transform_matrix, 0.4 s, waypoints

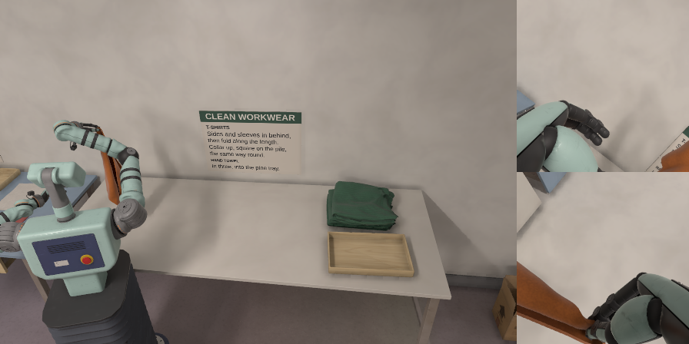R 525 -60 607, 43 -79 -43, 88 48 1, 0, tips 13 34 105, 18 41 105, 3 41 106. L 480 167 329, 15 -99 -5, -99 -15 0, 45, tips 13 -10 104, 18 -68 105, 4 -68 105. Base. Camera -1296 -610 1449, 83 -9 -55, -15 -99 -6
right matrix: -0.200 0.879 0.433 0.525 0.381 0.477 -0.792 -0.060 -0.903 0.007 -0.431 0.607; gripper: 0.000; thumb: 0.013 0.034 0.105; index: 0.018 0.041 0.105; middle: 0.003 0.041 0.106
left matrix: 0.012 -0.988 0.153 0.480 -0.052 -0.154 -0.987 0.167 0.999 0.004 -0.054 0.329; gripper: 0.045; thumb: 0.013 -0.010 0.104; index: 0.018 -0.068 0.105; middle: 0.004 -0.068 0.105
base: 0.000 0.000 0.000

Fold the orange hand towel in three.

right matrix: -0.200 0.879 0.433 0.525 0.381 0.477 -0.792 -0.060 -0.903 0.006 -0.430 0.607; thumb: 0.020 0.075 0.077; index: 0.014 0.014 0.088; middle: 0.004 0.026 0.096
left index: 0.017 -0.067 0.105; middle: 0.004 -0.069 0.105
